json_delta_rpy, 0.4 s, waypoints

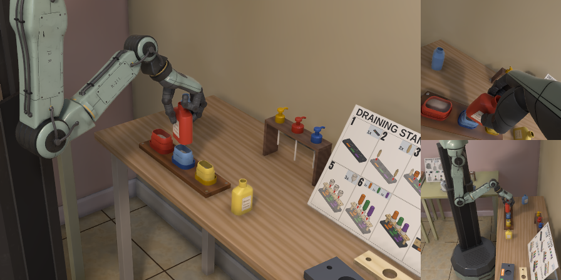R 217 356 173, 1 -1 -100, 63 77 0, 34, tips 20 28 148, 32 81 150, 9 82 150, -13 51 68. Base. Camera 962 -1042 983, -37 79 -49, 90 43 2

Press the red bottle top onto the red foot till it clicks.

{"arm": {"position": {"x": -84.3, "y": 42.8, "z": -12.5}, "rotation": {"roll": 0.2, "pitch": 0.7, "yaw": 11.2}, "grip": 0.17, "thumb": {"thumb_x": 5.2, "thumb_y": 39.9, "thumb_z": -15.0}, "index": {"index_x": -3.7, "index_y": -22.2, "index_z": -7.0}, "middle": {"middle_x": -1.9, "middle_y": -19.4, "middle_z": -8.1}, "ring": {"ring_x": 0.0, "ring_y": -0.4, "ring_z": 0.2}}, "base": {"forward": 0.1, "left": 0.0, "turn_left": 0.0}}
